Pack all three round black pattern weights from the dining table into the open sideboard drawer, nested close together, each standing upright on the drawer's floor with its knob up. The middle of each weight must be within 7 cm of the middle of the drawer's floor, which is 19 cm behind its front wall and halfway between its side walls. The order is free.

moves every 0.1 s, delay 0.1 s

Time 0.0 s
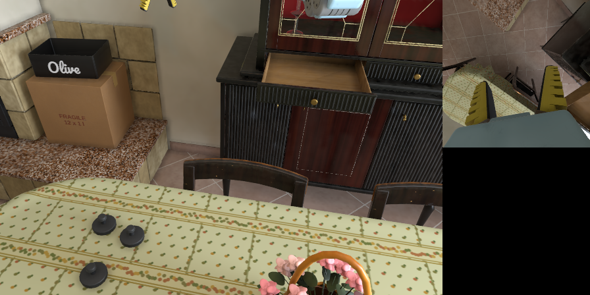C537 R442582567490599501573507568092e503531558

hold
B500500503
B500500511
B500500522
B501500534
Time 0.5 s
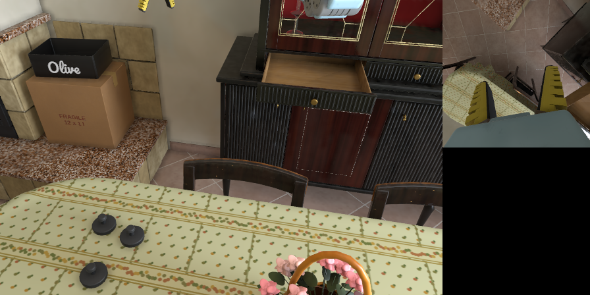C537 R439582561490599500570507571092e500531554

B501500544
B501500552
B501500560
B502500567
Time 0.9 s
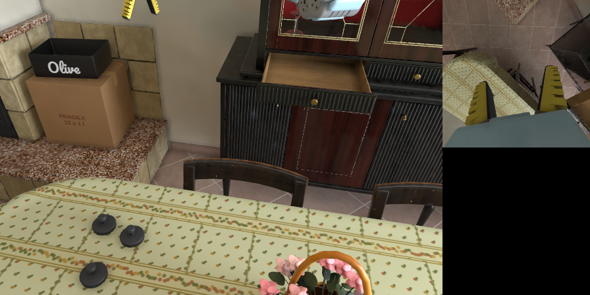C537 R428582534490599499558507581092e490531536

B502499571
B501499574
B501500576
B502500577
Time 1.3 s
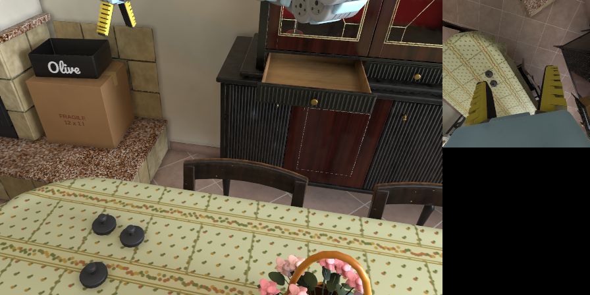C537 R420582492491599496539507592092e479531509

B502499575
B501499572
B501500567
B501500560
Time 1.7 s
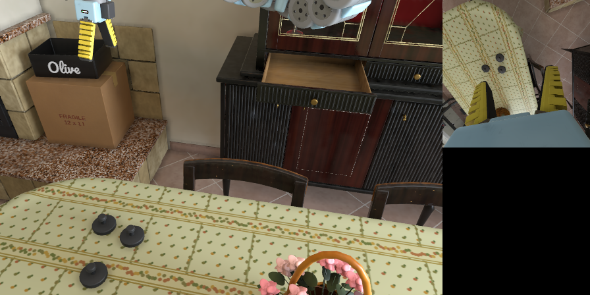C537 R421582450492599494517507598092e475531480

B501499552
B501499544
B501499534
B500500523
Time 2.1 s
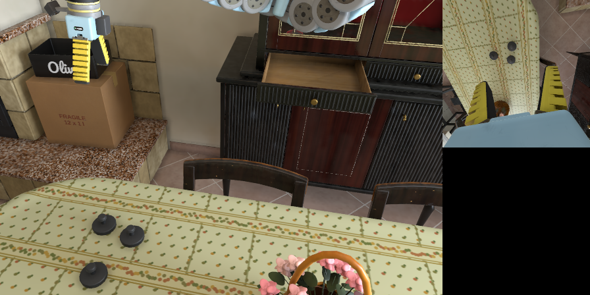C537 R427582425492599493503507600092e476531462

B500500512
hold
hold
hold
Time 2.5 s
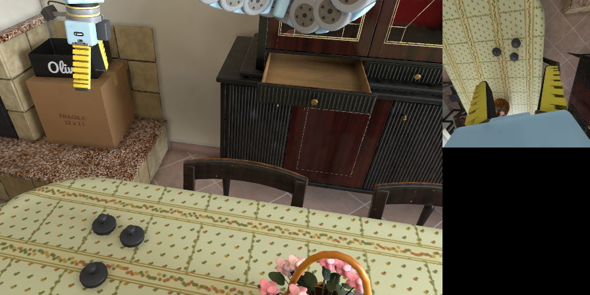C537 R428582422493599493501507600092e477531459

hold
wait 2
R500501498
R500502496499500500500
R500502495
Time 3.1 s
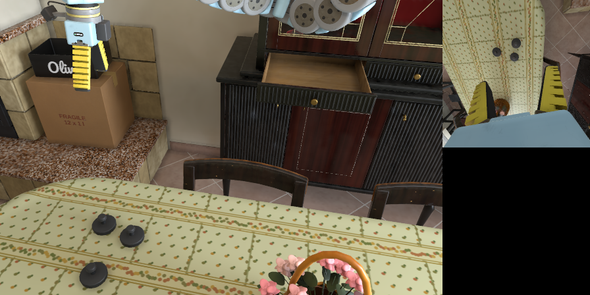C537 R428583421493599492501508600092e477532459

R499503494498500499500
R499504491497499499500
R500506489497499500500
R500507488497500500500
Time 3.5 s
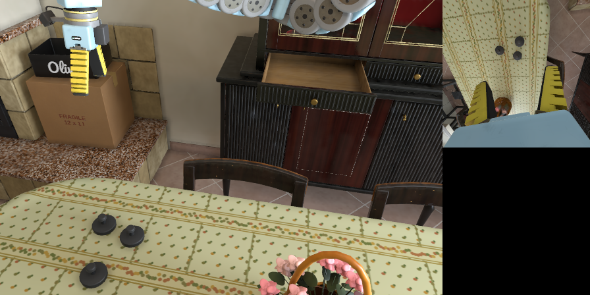C537 R428585417494599489500511599092e476534458

R500507486497500499500
R500508484496499499500
R500510483495499499500
R500511481495500499500
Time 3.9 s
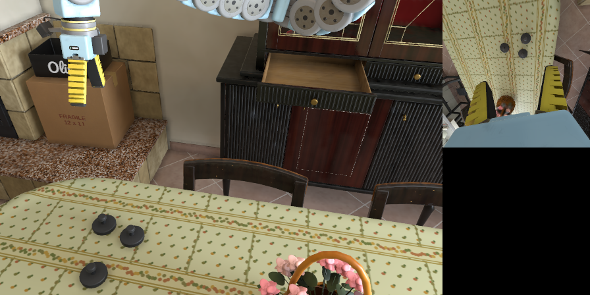C537 R428589410496598483500517599092e474537455

R501512479495500498500
R502514478495500498500
R503515477494500498500
R504516475494500498500
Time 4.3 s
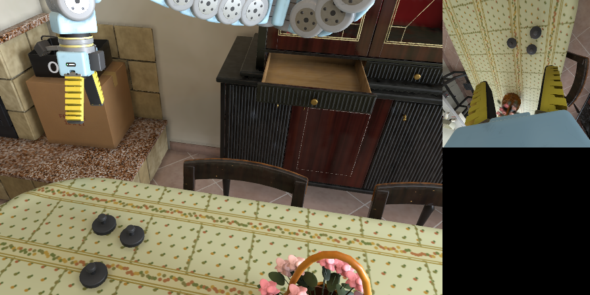C537 R429595400500597476501524597092e473542451

R504518473494500498500
R505520472494500498500
R507522472494500497500
R509524471494500496500
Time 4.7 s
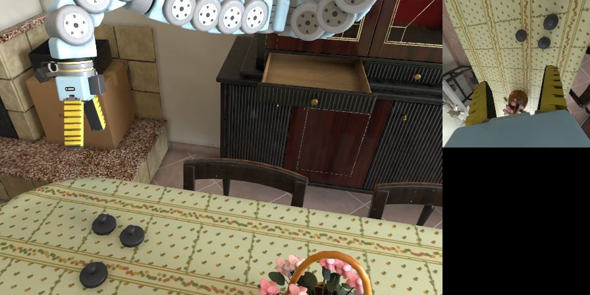C537 R431604388505595468502532595092e472549445

R510526469494500496500
R513528469495500496500
R515531469495501496500e508553474
R515533470495502495500e510558473
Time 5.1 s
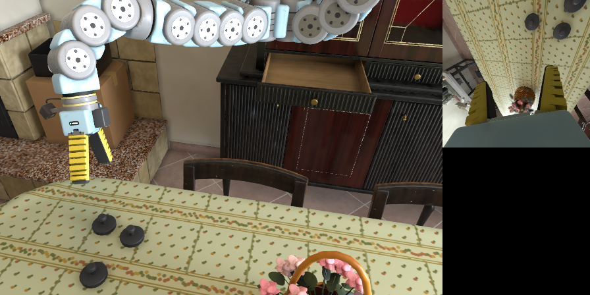C537 R436615375511591461504539592092e473560437

R518543470496505493500e511553475
R516548475499509492500e510545477
R507544490503515491500e508537484
R497548506507523490500e507538490
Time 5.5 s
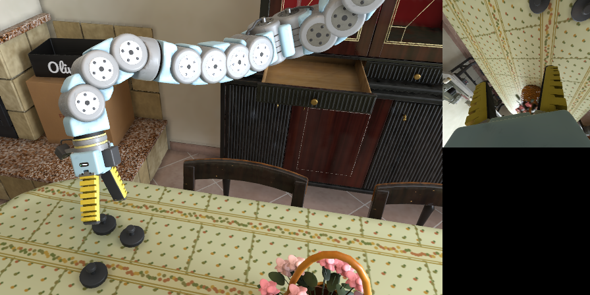C537 R442634366517589458521538590092e476580428

R492552521511530489500e506538495
R491552530514534489500e507537497
R491551537516535491500e507535498
R494552541518535492500e510534498
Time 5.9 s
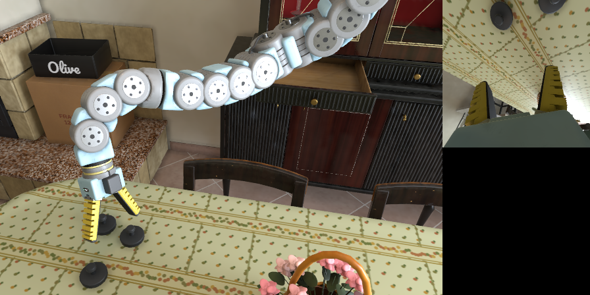C537 R438656378514594469567514573092e478595427

R498551546519535493500
R501548550519536495500
R503544554518536496500
R500536554515537497500
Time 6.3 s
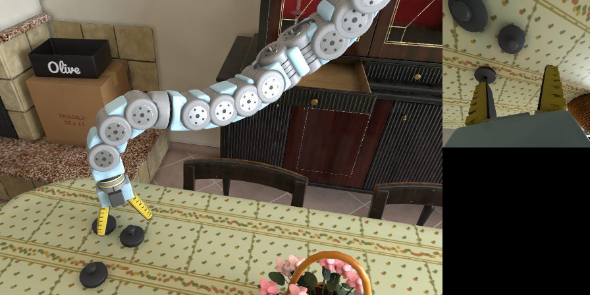C537 R438678400512599488596492528092e483609429

R495526554510538497500
R489517553504539497500
R482507549497539498500
R478500541492537500500
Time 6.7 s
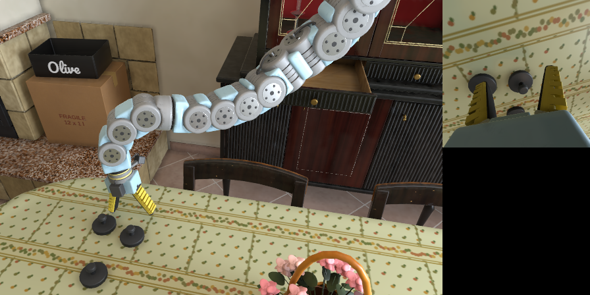C537 R433686422510599488594486469092e482615444

R479498517487524506500
R483498478485502515500
R492498444487483521500
R501496428489474525500
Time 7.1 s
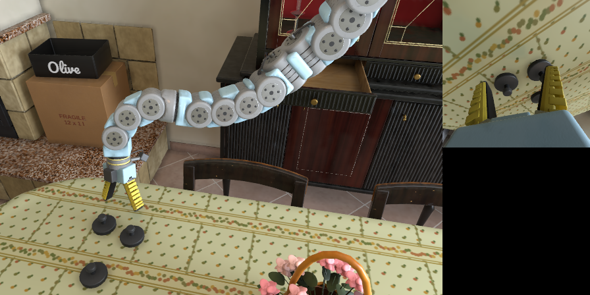C537 R426685416493594467592494462092e487622449

R508493427491471526500e529528487
R515491428492471526500e529526492
R519480418491466532500e533524488
R528473409491463536500e539523482
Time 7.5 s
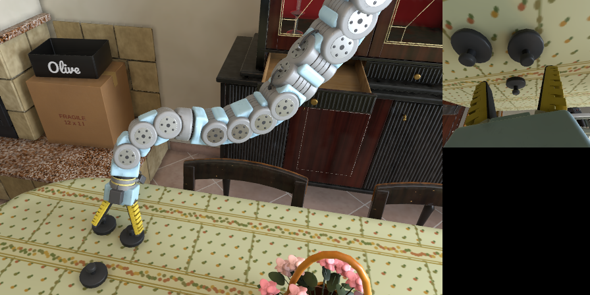C537 R429683392479585452598521495092e497631443

R535478423494466534500e540522484
R528489456500474528500
R518498483507478525500
R515503498512479524500
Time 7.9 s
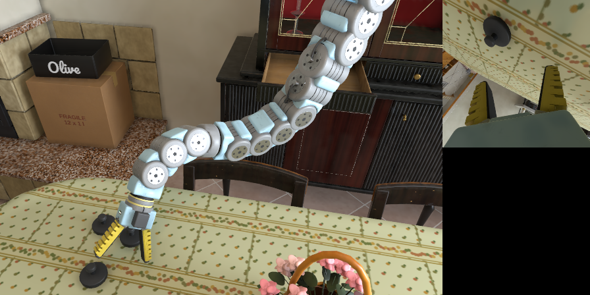C537 R442677370468574441573559534092e510637439

R510508513517481523500e519510504
R504509524521483521500e516507504
R500506526522484519500e512504506
R499506529523485517500e511503506
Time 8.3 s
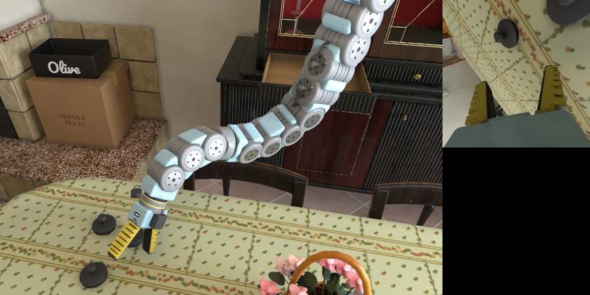C537 R444679379458577453539562568092e517640442

R499504529523487516500e510502506
R497498527522488515500e509501506
R497496524520488513500e508501505
R498496522519489511500e508501504
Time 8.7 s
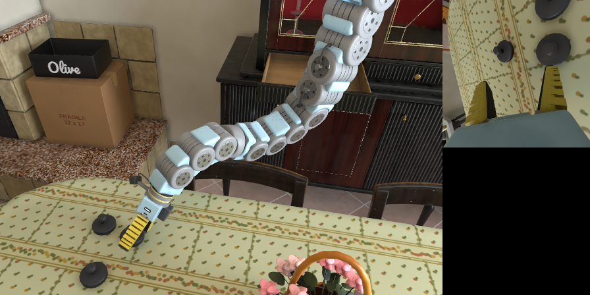C537 R443679391447579469511542590092e521641445

R498495520518491510500e507500505
R498493517516492509500e506500504
R498492515514493508500e506500502
R498493513513494507500e505500502
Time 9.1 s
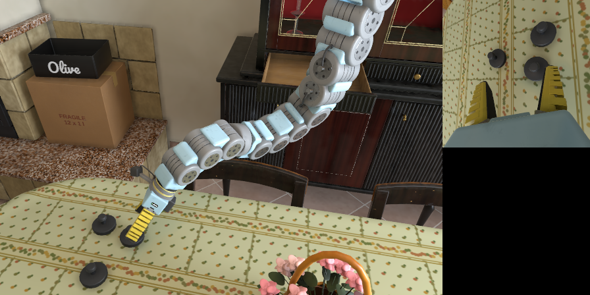C537 R442676399439577481494520598092e524641447

R499494511511494506500e504501502
R500494509509495505500e504501502
R500495508508497504500e503500502
R499496505506498503500e502499502
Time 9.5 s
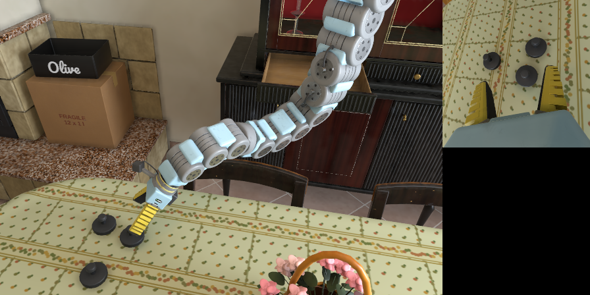C537 R442674403434574487486504599092e526641448

R499497503504498502500e502500501
R500498502
R500499501501500501500
hold
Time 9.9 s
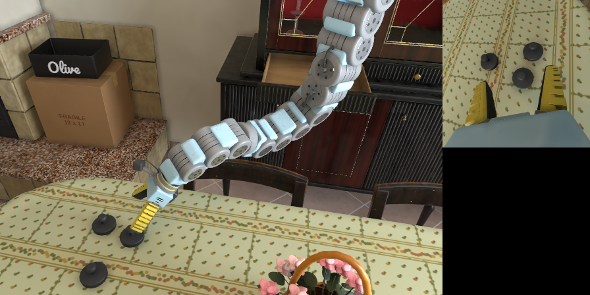C537 R442673404433573489484500599092e526641448

R500500500500500500500
hold
R500501500500500500462
R497510501
R493519502
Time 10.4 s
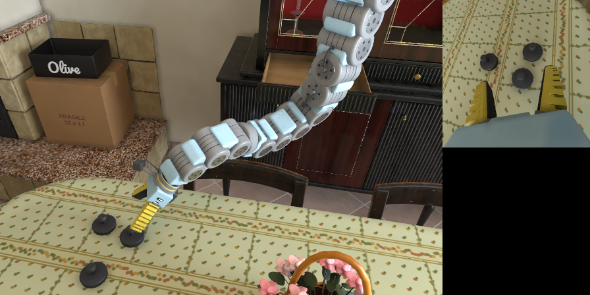C537 R441675404433573489484500599078e526642448

R491525502
R492529502
R493526501
R494523502500500499486
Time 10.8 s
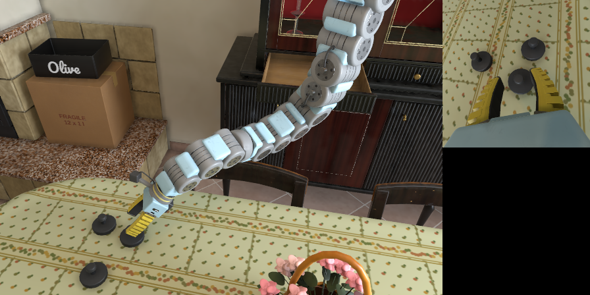C537 R437686405433573489484500599055e525645448

R494516500
R496513500
R498508500
hold
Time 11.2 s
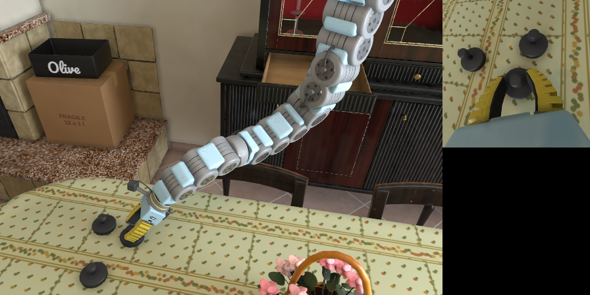C537 R435692405433574489484500599042e524646447

hold
R500499500500500501460
R500500500500500500460
R500500500499500500460
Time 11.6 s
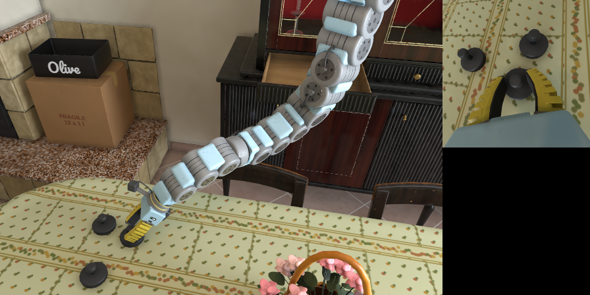C537 R435692405433574489484500599029e524646447

hold
hold
hold
R500498500
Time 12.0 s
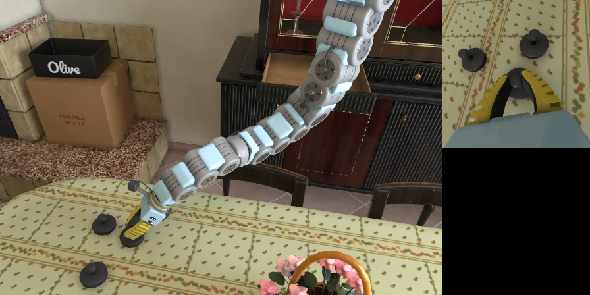C537 R435692405433573488484501599019e524646447

R500492500
R499484500
R499476499e498493499
R499472499e497491498
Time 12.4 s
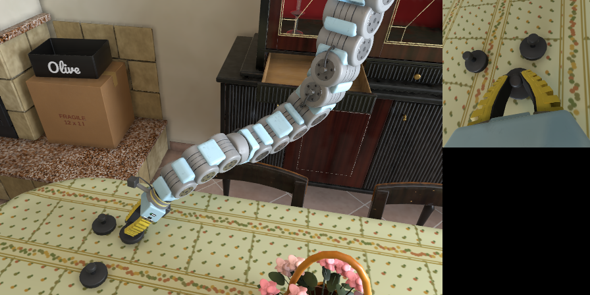C537 R435686405433573489484501599019e524645447

R499470499e495489499
R498470499
R498476500
R498482500
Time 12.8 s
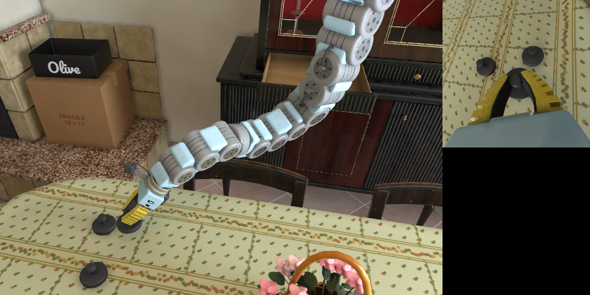C537 R435674405433573489484501599019e522640448

R499490499
hold
hold
hold
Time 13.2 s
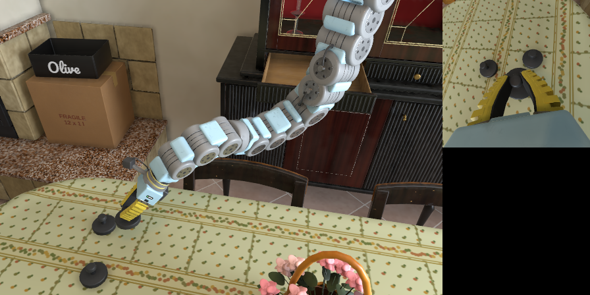C537 R435672405433573489484501599019e521639448

hold
hold
R499498500
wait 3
B499501499
B496504497
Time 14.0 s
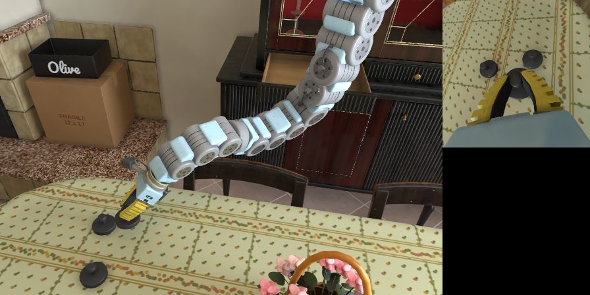C537 R435672405433573489484501599019e521639448

R500499499 B492509494
B487514490
B481518487
R501499501 B477522484
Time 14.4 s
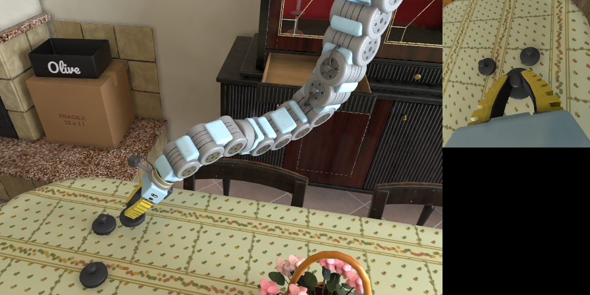C537 R440672408433573491487501599019e528639448

B473527480
B468530477
B463533475
B460536473
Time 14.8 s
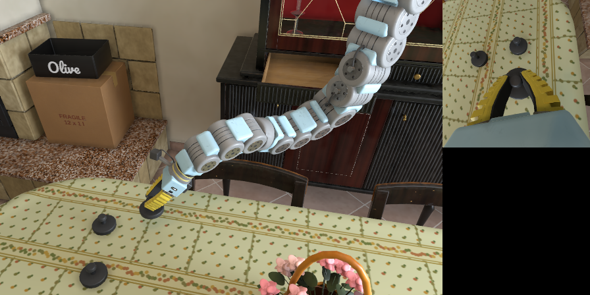C537 R455672417432573495494501600019e545639451

B456538471
B451539469
B448539467
B445540466
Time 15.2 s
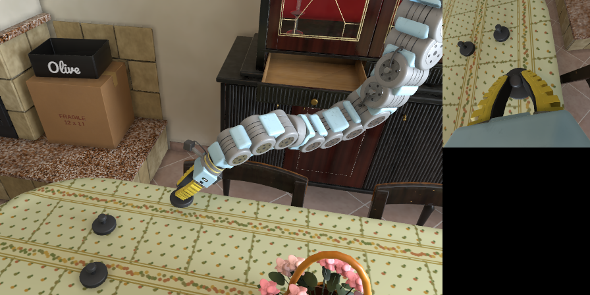C537 R477672428432573502503501600019e570639454

B443540465
B441539464
B440536465
B439534465
